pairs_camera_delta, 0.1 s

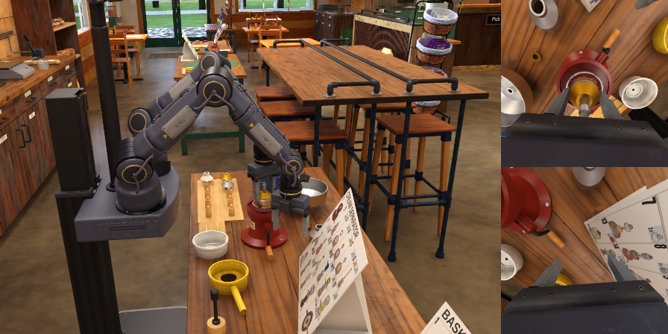R 123 194 1463, 2 93 37, 86 17 -48, 89. L 48 95 1637, 1 93 37, -79 24 -56, 57. Base. Camera 1602, -2 -93 -37

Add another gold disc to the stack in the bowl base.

R: position x=+0 y=+0 z=+0 | L: position x=+0 y=+4 z=+1 rotation rx=-0.1 ry=+0.1 rz=-0.3 grip=+15 | base forward=+0 left=+0 turn_left=+0.0
